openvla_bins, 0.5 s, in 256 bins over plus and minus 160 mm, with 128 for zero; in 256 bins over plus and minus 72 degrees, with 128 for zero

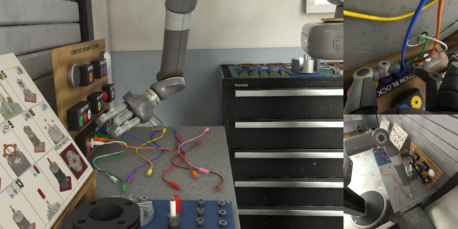R -204 70 1231, -72 65 -23, 9 -23 -97, 0, tips 0 -13 156, 30 120 161, 0 10 158, -30 114 166. Base. Camera 411, -3 -97 -24

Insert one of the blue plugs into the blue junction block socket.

128 127 128 128 128 128 24 128 127 128 128 128 128 128 129 128 128 131 125 128 128 128
